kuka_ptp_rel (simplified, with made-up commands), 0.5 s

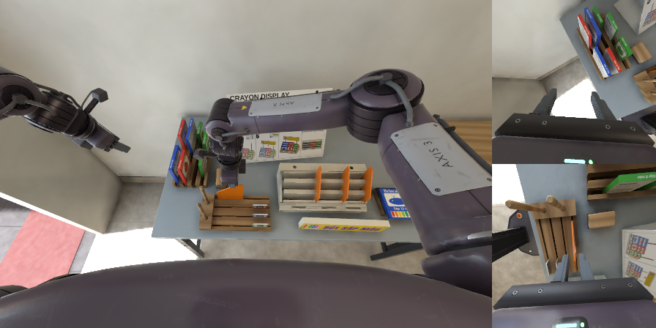R joints 87 1 -110 80 -70 0 81, 441 48 168, -1 -1 -100, 100 -2 -1, 18. L joints 100 80 -105 107 -65 -10 80, 511 399 290, 38 0 -93, -53 -82 -22, 66. Torso joints 873. Base. Head 0 57. Camera 126 4 770, 54 0 -84, 0 -100 0

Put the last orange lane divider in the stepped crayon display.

R: PTP_REL {A1 -4.93, A2 -1.65, A3 -2.91, A4 -5.21, A5 4.01, A6 -2.01, A7 -2.88}
L: PTP_REL {A1 0.00, A2 0.07, A3 0.00, A4 0.04, A5 0.02, A6 0.00, A7 -0.04}
